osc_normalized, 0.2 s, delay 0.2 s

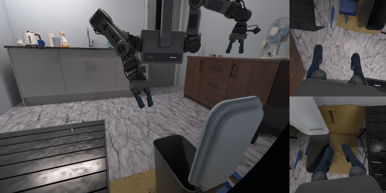R 515 -197 661, 66 21 -72, 37 -92 8, 21. L 273 363 856, 0 0 -100, 0 -100 0, 72. Base. Camera 957 -283 839, -93 17 -32, 18 98 1

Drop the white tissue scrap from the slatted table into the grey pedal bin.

[-0.128, -0.263, -0.079, -0.070, 0.147, 0.049, 0.41, 0.000, 0.000, 0.000, 0.000, 0.000, 0.000, -1.00, 0.000, 0.000, 0.000]
